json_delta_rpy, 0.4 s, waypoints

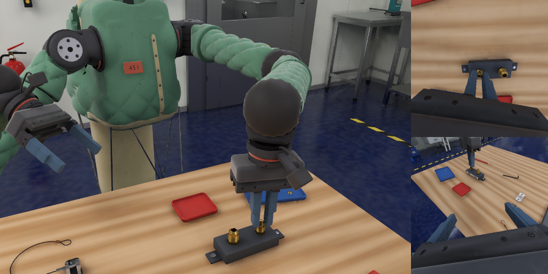R 675 -399 129, 71 44 -55, 63 -75 21, 110. L 950 -170 58, 0 0 -100, -42 -91 0, 13. Camera 1303 -539 461, -74 52 -44, 57 82 1

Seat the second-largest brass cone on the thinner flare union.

{"right": {"position": {"x": 0.1, "y": 0.1, "z": 0.0}, "rotation": {"roll": 0.0, "pitch": -0.1, "yaw": 0.0}}, "left": {"position": {"x": 0.2, "y": 0.2, "z": -2.5}, "grip": 0.10}}
